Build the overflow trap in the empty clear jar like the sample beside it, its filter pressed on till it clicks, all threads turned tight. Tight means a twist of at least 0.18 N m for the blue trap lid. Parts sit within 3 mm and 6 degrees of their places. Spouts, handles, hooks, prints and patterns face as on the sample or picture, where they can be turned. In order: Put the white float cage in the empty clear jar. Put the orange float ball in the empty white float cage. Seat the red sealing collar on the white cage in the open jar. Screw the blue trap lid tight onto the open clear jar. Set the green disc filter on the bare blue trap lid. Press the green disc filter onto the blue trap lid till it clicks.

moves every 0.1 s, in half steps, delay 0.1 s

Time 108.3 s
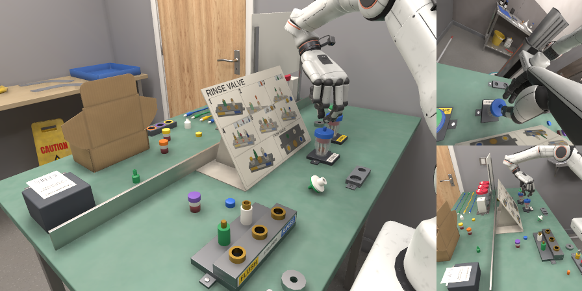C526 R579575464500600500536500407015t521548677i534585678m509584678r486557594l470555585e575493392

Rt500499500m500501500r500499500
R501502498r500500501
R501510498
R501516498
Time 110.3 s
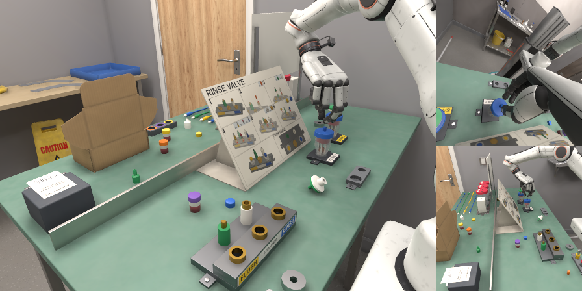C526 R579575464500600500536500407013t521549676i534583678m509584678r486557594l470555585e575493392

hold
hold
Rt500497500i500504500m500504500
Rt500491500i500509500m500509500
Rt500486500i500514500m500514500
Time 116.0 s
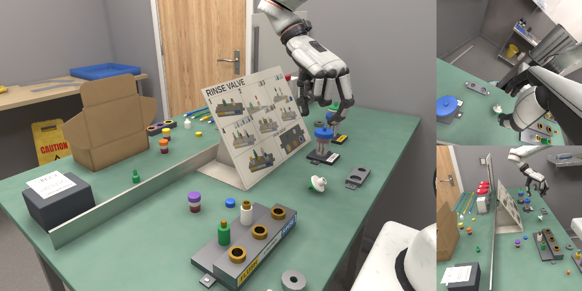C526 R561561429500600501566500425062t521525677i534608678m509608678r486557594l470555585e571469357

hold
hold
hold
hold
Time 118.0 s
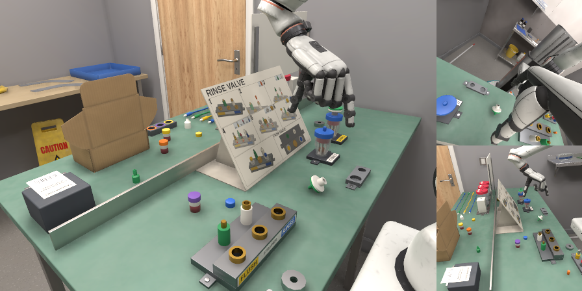C526 R561561429500600500566500425099t521484675i522648676m509562606r486557594l470555585e571469357

R498488486497482492500t500515501i499483501
R496484480496474489500t500511500i500488500
R495484478496468489500t500509499i500489500
R496490476495466487500t500511500i500487500
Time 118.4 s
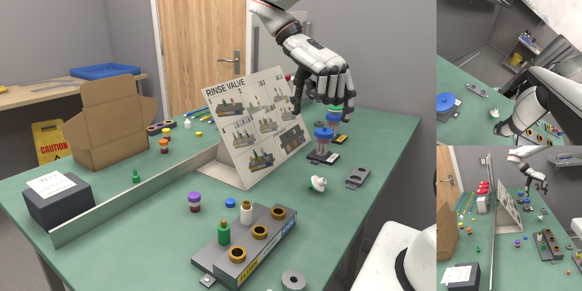C526 R561559426506600499577494436073t521501677i521628678m509562606r486557594l470555585e570468355

R496498476494466486500t500511500i500488500
R496508480493468488500t500512500i500488500
R498518486491468487500t500510500i500495500
R497522492491468487500t500510500i500495500
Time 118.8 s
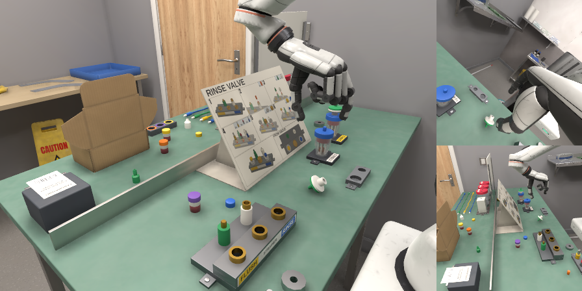C526 R560559421516599497590484459051t521515677i521613678m509562606r486557594l470555585e568466349

R496522494490468488500t501504500i501493500m500500499
R498522495490466488500t502522497i503474496m500500496r500501497l500501497
R498522495490468488500t500502500i500499500m500499500r499500500l500500501
R498522495487468489500t500511499i500494499m500499500r500500499l500500499
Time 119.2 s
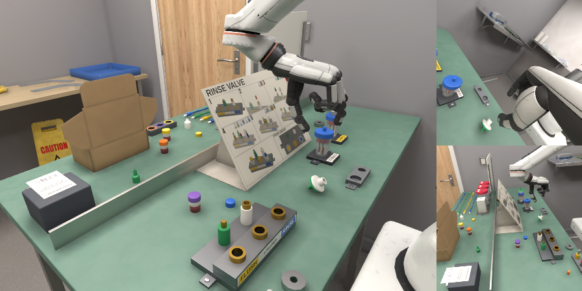C526 R560564420527596495595472485027t522530676i523596676m509562603r486557592l470556583e566466348

R498522495487468489500t499492501i498513502m500500502r500500502l500500502
R498520495487468489500r500500501
R498520495486468488500
R497522496485470490500
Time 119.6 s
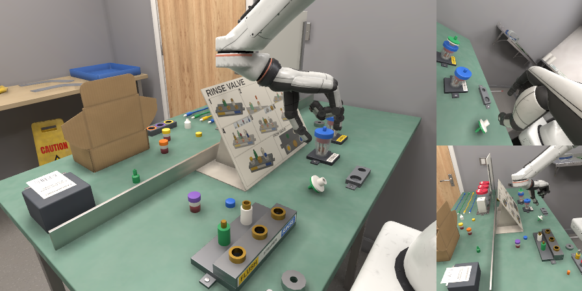C526 R560569419537593493592464512037t522526676i521607678m509562605r486557594l470556585e563467348

R499522497485470490500
R499522497485470490500
R499522497482470491500
R497522496482472491500
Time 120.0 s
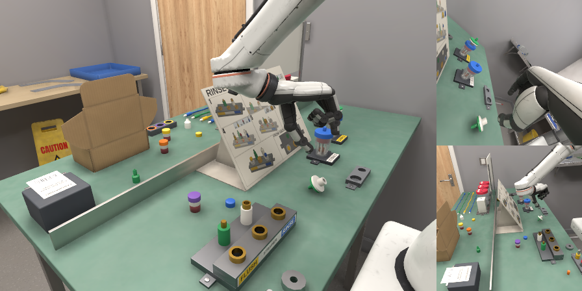C526 R560574418547588491583460538039t521525676i521608678m509562605r486557594l469556585e561467347

R500522496482472491500
R499522497480472490500
R497524496479470492500
R497526496479472492500
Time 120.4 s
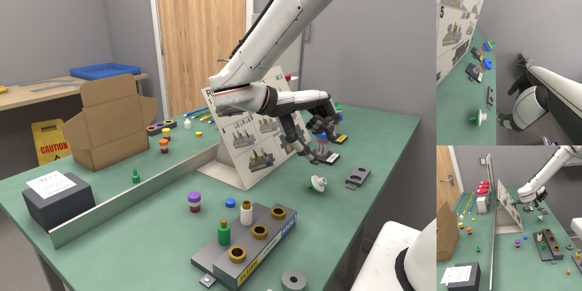C526 R560579418556582489569461561039t521525676i521608678m509562605r486557594l469556585e559468347

R499524497479474492500
R499524497477474493500
R500526496475474492500
R500528496477474493500
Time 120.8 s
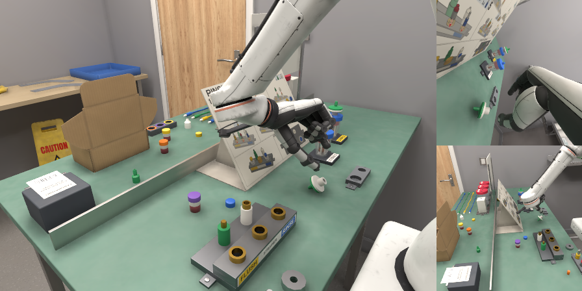C526 R560585417564576487552470580039t521525676i521608678m509562605r486557594l469556585e557468348

R499528497477476493500
R499526497480482495500
R500526496486486497500
R502520496
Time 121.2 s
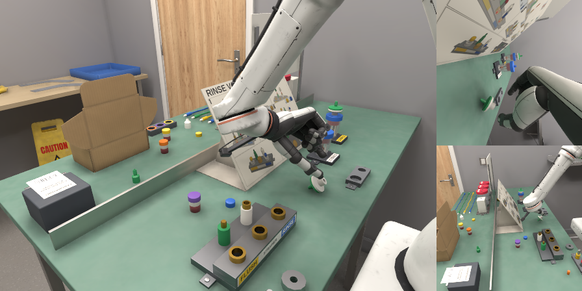C526 R559591416570569486537482591039t521525676i521608678m509562605r486557594l469556585e555469349

R501512498
hold
hold
hold
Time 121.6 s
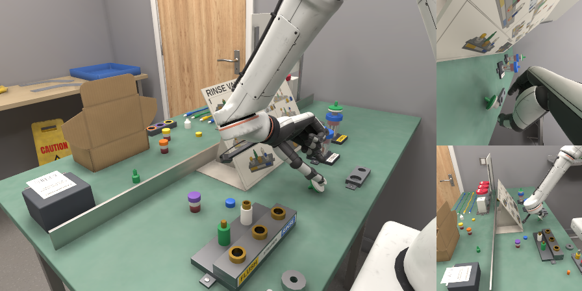C526 R559593416571569486535483592039t521525676i521608678m509562605r486557594l469556585e554470350

R503498499500500500500
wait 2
R500502500
R499518502
R499536502
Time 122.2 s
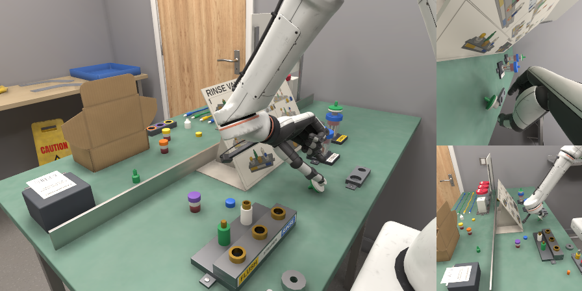C526 R560593416571569486535483592039t521525676i521608678m509562605r486557594l469556585e554470350

R502544501
R502544501500498500500
R502532501
R501518498
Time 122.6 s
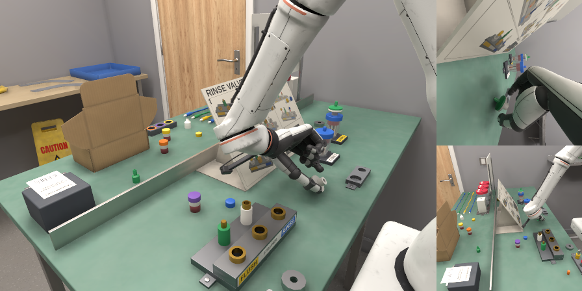C526 R559603416571569486534483592039t521525676i521608678m509562605r486557594l469556585e548474355

R501508498
hold
hold
hold
hold
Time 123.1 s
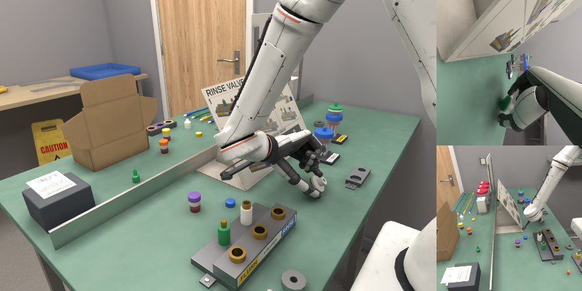C526 R559605416571569486534483593039t522525676i521608678m509562605r486557594l469556585e547476356

Rt500507500i500494500
Rt500513500i500488500
Rt500513500i500487500
Rt500511500i500487500
Rt500500499i500496499
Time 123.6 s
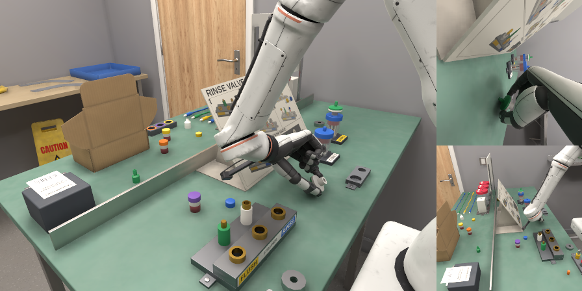C526 R559605416571569486534483593025t521534677i521600679m509562605r486557594l469556585e547475356

Rt500504499i501493498m500500498r500500498l501500498
Rt501509497i502489496m500499495r500500496l501500496
Rt501512497r500500496
Rt501514498i501489498m500500495r500500496l501501496
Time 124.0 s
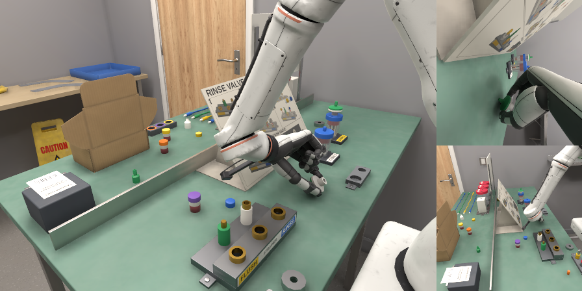C526 R559605416571569486534483593025t521533677i522597678m509562603r486557592l470556583e547475356

Rt501513498m500500495r500500496l501501496
Rt501512498r500501496
Rm500500496r500501496l500501497
Rm500500496r500501496l500501497
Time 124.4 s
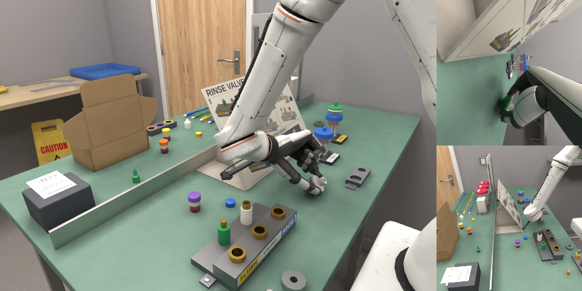C526 R559605416571569486534483593024t521535677i521598678m509561597r486557587l470557578e547475356

R501494498
R500486500m500501496r500501496l500501497
R500476500
R499466502
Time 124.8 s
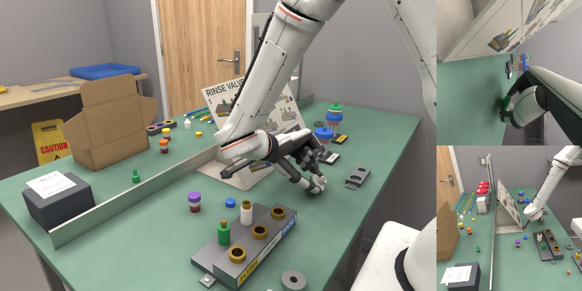C526 R559604416571569486534483593024t521534677i521598678m509561592r486558583l469558575e548475355

R501456503498500508500m500502498r499502498l500501498
R503450504496498522500
R505448503494498530500
R506448501494498535500
